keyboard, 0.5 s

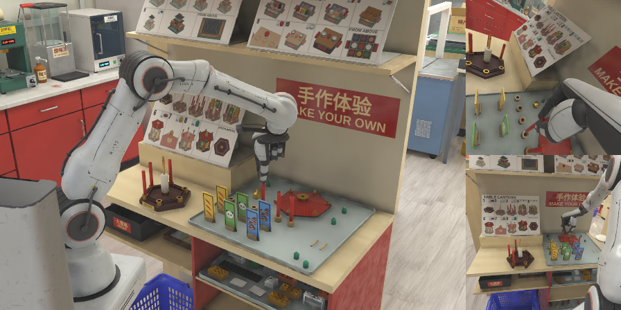R 92 677 1421, -1 100 0, -13 0 99, 0, tips 22 51 176, 23 78 178, 9 64 89, -15 61 80, -31 59 72. Base. Camera 831, 0 39 92, 100 0 0

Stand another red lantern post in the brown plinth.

> a98 r1 w52 i2 index 1 -1 0 ring 0 1 -1
